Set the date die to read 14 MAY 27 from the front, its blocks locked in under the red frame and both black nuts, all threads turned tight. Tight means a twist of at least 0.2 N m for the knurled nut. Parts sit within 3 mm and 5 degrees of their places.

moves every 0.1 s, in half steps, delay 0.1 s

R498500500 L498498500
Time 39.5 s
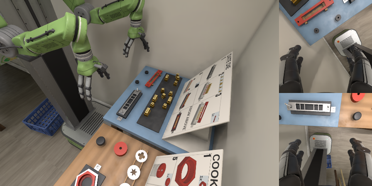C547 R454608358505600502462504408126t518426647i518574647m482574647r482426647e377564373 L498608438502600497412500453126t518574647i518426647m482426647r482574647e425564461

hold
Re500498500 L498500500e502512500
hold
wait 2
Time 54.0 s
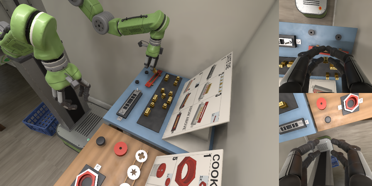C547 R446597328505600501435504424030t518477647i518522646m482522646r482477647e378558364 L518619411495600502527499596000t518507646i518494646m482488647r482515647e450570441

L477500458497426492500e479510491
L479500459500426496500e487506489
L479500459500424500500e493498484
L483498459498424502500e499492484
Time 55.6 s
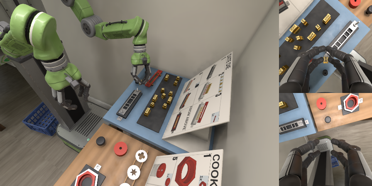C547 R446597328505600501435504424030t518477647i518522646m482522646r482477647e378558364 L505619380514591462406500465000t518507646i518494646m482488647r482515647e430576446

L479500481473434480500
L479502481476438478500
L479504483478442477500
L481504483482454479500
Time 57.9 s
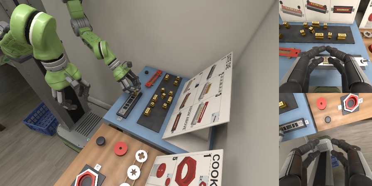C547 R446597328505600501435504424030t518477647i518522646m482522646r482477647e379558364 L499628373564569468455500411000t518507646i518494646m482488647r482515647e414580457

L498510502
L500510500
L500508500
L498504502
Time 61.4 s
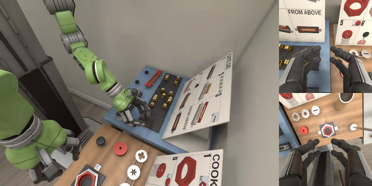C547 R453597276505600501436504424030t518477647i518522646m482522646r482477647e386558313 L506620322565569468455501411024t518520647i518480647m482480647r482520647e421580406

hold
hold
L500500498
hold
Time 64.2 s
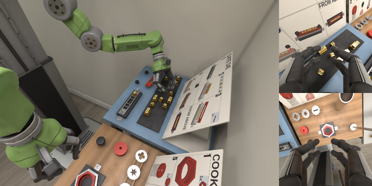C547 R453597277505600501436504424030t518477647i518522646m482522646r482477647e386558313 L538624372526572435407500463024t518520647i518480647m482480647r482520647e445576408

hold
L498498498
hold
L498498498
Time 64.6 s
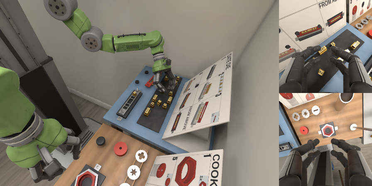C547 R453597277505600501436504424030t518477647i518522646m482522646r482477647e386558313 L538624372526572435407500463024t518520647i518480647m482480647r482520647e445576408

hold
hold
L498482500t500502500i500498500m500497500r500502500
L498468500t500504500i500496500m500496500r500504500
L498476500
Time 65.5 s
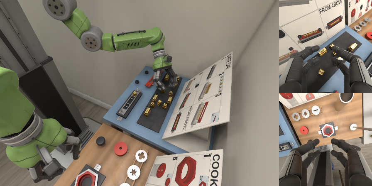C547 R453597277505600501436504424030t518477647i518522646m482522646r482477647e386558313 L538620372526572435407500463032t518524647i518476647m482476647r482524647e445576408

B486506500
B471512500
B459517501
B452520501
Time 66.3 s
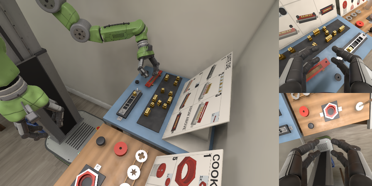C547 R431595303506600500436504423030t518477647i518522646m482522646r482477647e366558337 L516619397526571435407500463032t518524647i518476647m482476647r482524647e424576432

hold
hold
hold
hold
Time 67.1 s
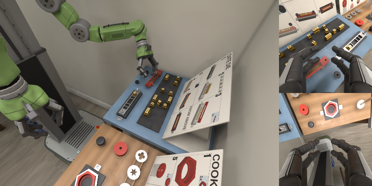C547 R432596302506600500436504423030t518477647i518522646m482522646r482477647e365558337 L516619397526571435407500463032t518524647i518476647m482476647r482524647e424576432

hold
L508494475500498500500t500498500i500502500m500502500r500497500
L515488455500496500500t500497499i500504499m500504499r500495499
L521490432502494500500t500490497i500515495m500515495r500485495
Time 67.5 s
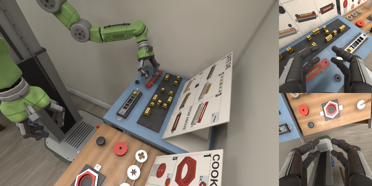C547 R433597301505600501436504423030t518477647i518522646m482522646r482477647e365558337 L519619391526572436408500462029t518522646i518477647m482478647r482522647e425575431

L528494416502494500500t500499499i500502499m500502499r500497499
L532498408502492500500t500493498i500510497m500510497r500490497
L533498405500492500500t500503502i500495503m500495503r500506503
L530500414500492500500t500502502m500495502r500505502
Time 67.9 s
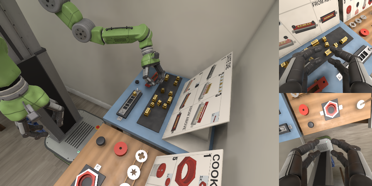C547 R433597301505600501436504423030t518477647i518522646m482522646r482477647e365558337 L526619372529573438410500457014t518516645i518486644m482486644r482513645e432573425

L527504426502492500500i500494502
L518510445
L510514465500496498500
L505520484r500501500
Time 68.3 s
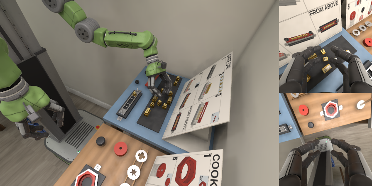C547 R433597301505600501436504423030t518477647i518522646m482522646r482477647e365558337 L531621359531573440411500453023t518520647i518480647m482480646r482519646e437570420

L500522494
L498516500
hold
hold
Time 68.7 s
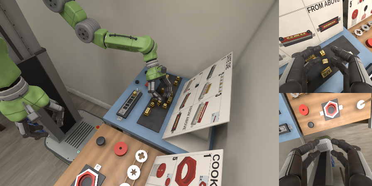C547 R433597301505600501436504423030t518477647i518522646m482522646r482477647e365558337 L531624358532573440412500453024t518520647i518480646m482480646r482520646e438570419

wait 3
L498498502
hold
L498498502
hold
hold
L498510502
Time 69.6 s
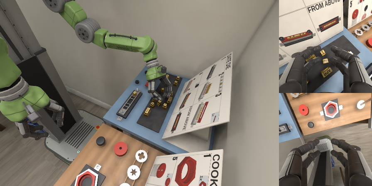C547 R433597301505600501436504423030t518477647i518522646m482522646r482477647e365558337 L531624359532573440412500453024t518520647i518480646m482480646r482520646e438570419

L498524502500498500500
L500530502
L500528500
L498522500
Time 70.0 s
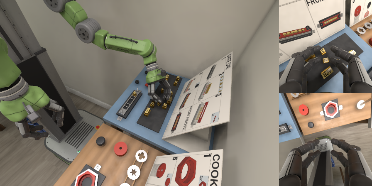C547 R433597301505600501436504423030t518477647i518522646m482522646r482477647e365558337 L532630359532573440412500452024t518520647i518480646m482480646r482520646e439570419

L496516500
L498506502
hold
hold
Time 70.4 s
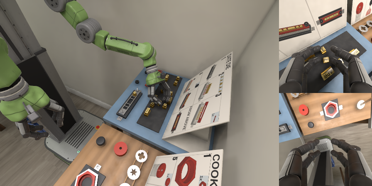C547 R433597301505600501436504423030t518477647i518522646m482522646r482477647e365558337 L531633359533573440412500452024t518520647i518480646m482480646r482519646e439570419

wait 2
Lt500497500i500503500m500502500r500498501
Lt500495500i500505500m500504500r500496500
Lt500495500m500504500r500495500
Lt500495500i500505500m500504500r500495500
Lt500495500i500505500m500504500r500495500
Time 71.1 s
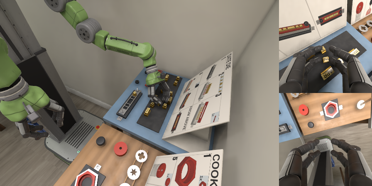C547 R433597301505600501436504423030t518477647i518522646m482522646r482477647e365558337 L531633359532573440412500452014t518515647i518484647m482483646r482516647e439570419

Lt500495500i500505500m500504500r500499500
Lt500495500i500505500m500505500r500501500
Lt500495500i500505500m500499500
L498498500t500495500i500505500m500499500
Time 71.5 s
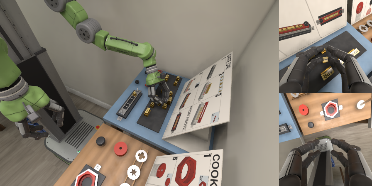C547 R433597301505600501436504423030t518477647i518522646m482522646r482477647e365558337 L531633359533573440412500452002t518508647i518490647m482487647r482516647e439571419

Lt500498500i500503500m500501500r500498499
Lt500496497i500506497m500509497r500491497
Lt500491495i500513493m500516494r500484494
hold
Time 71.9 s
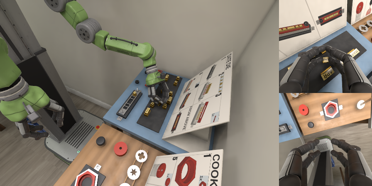C547 R433597301505600501436504423030t518477647i518522646m482522646r482477647e365558337 L531633359533573440412500452000t518506646i518493646m482488647r482514646e439571419

Lt500497499i500504498m500506498r500494498
L498492500t500498499i500503499m500506498
L496466500
L488438499500498500500
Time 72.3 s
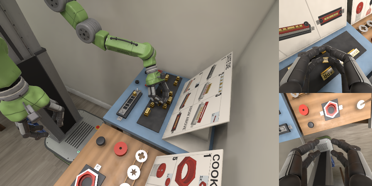C547 R433597301505600501436504423030t518477647i518522646m482522646r482477647e365558337 L531632359532573440412500452000t518506646i518493646m482487647r482514647e438571419

L455432491500488500500
L417444482500478500500
L390466478500472500500
L380486474500470500500
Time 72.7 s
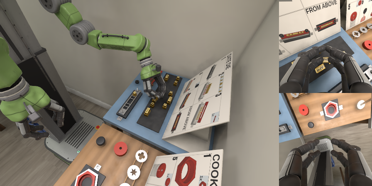C547 R433597301505600501436504423030t518477647i518522646m482522646r482477647e365558337 L520619357539573445418501443000t518506646i518493646m482487647r482514647e420576422

L380500474498472500500
L388502476498474500500
L411504482498480500500
L435508487498484500500t500498499
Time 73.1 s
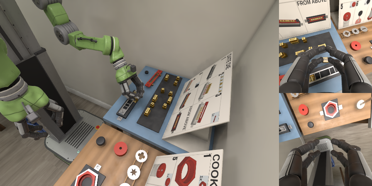C547 R433597301505600501436504423030t518477647i518522646m482522646r482477647e366558337 L495618352550573454432500427000t518506646i518493646m482487647r482514647e402578429

L459516493500490500500
L476520496
L488516499
hold
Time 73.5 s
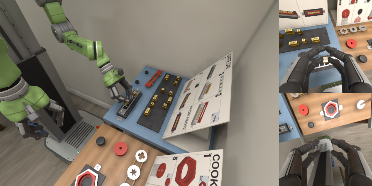C547 R433597301505600501436504423030t518477647i518522646m482522646r482477647e366558337 L488622350553573457436501423000t518506646i518493646m482487647r482514647e400578431

L498498502
hold
hold
L498500500500492500500
L496500500500486500500
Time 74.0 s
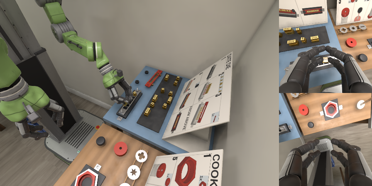C547 R433597301505600501436504423030t518477647i518522646m482522646r482477647e365558337 L488622350553573457437500423000t518506646i518493646m482487647r482514647e400578431

L496500500500484500500
L496500500500484500500
L498506500500490500500
L498514500
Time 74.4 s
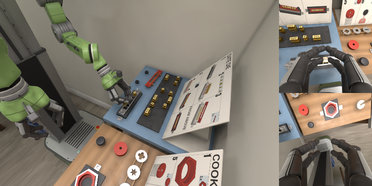C547 R433597301505600501436504423030t518477647i518522646m482522646r482477647e365558337 L487623350557573463446500416000t518506646i518493646m482487647r482514647e400578431

L498518502
L498516502
L498514502
L498514500
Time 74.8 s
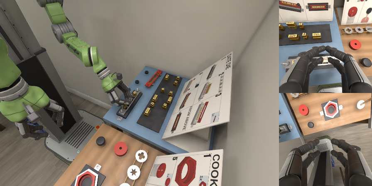C547 R433597301505600501436504423030t518477647i518522646m482522646r482477647e365558337 L487627350558573464446500416000t518506646i518493646m482487647r482514647e400578431

L498512500
L498512502
L498514502
L498516502
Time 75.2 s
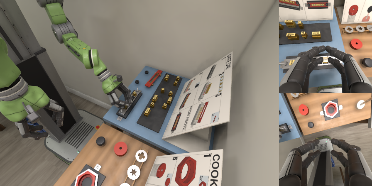C547 R433597301505600501436504423030t518477647i518522646m482522646r482477647e366558337 L487629350558573463446500416000t518506646i518493646m482488647r482514646e400578431

hold
hold
L498504504
L498494504
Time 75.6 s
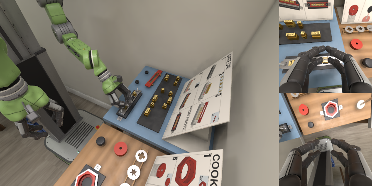C547 R433597301506600501436504423030t518477647i518522646m482522646r482477647e366558337 L487629350558573463446500416000t518506646i518493646m482487647r482513646e400578431

L498484502
L498474502
L498470502
L496474502
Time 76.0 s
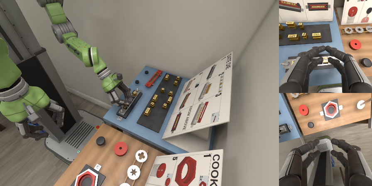C547 R433597301505600501436504423030t518477647i518522646m482522646r482477647e365558337 L487625350558573464446500416000t518506646i518493646m482487647r482514646e400578431

L498484500
hold
hold
Li500503498
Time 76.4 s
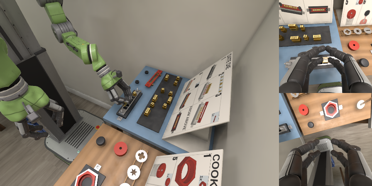C547 R433597301505600501436504423030t518477647i518522646m482522646r482477647e366558337 L487623350558573464446500416000t518506646i518493646m482487647r482514646e400578431

hold
hold
L496506504496498494500
L496514504493496490500
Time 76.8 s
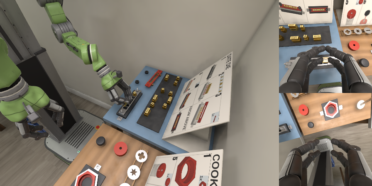C547 R433597301505600501436504423030t518477647i518522646m482522646r482477647e365558337 L487623350559572463447500415000t518506646i518493646m482487647r482514646e400578431

L496518502
L498516500498500496500
L498516502
L498514502
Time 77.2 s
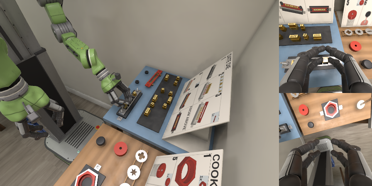C547 R433597301505600501436504423030t518477647i518522646m482522646r482477647e366558337 L487627351562569462448500415000t518506646i518493646m482487647r482514646e399579433

L498512502
L498512502
L498514502
L498516502500500502500i500504499
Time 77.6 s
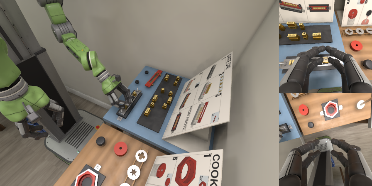C547 R433596301505600501436504423030t518477647i518522646m482522646r482477647e365558337 L487629350562569462448500415000t518506646i518493646m482487646r482513646e399579432

hold
hold
hold
L496506504
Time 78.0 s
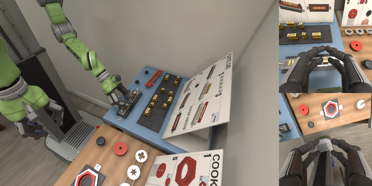C547 R432597301506600501436504423030t518477647i518522646m482522646r482477647e366558337 L487629350562569462448499415000t518506646i518493646m482487646r482513646e399579432

L496494504
L498486502
L498476502
L498472502
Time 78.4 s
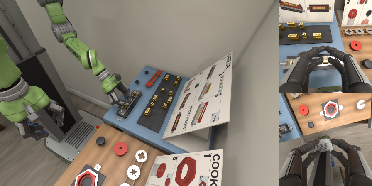C547 R433597301505600501436504423030t518477647i518522646m482522646r482477647e366558337 L487626351561569462448499415000t518506646i518493646m482487647r482514646e399578433

L498474502
L498482500
hold
hold
